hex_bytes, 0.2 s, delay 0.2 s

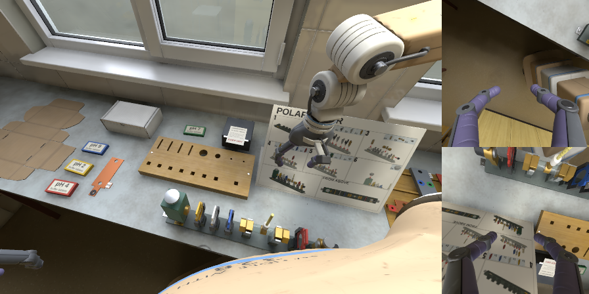R 206 438 287, 1 100 -1, -100 1 6, 64, tips 0 -40 146, 0 40 147. L -401 439 43, 1 100 -1, 98 0 21, 52, tips 0 35 146, 0 -34 147. Base. Head -22 52. Camera 650, 0 79 62, 100 0 0

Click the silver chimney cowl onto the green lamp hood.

done
